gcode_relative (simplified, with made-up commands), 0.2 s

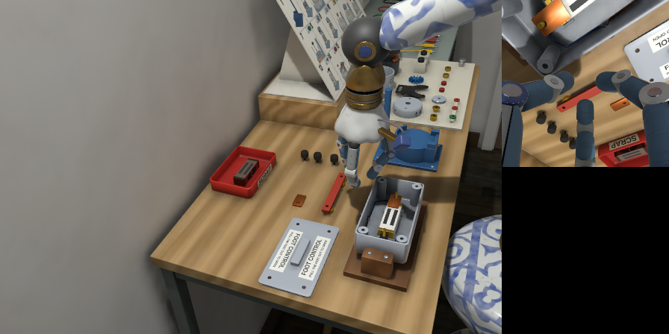R 394 58 101, 1 -2 -100, 90 44 0, 25, tips 0 -21 147, 17 10 147, -18 10 147. Base. Camera 235 748 638, 39 -71 -59, -90 -42 -10

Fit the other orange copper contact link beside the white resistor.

G91 G1 X22.1 Y2.9 Z-7.9 A0.4 B-0.1 C-19.4 S24.9
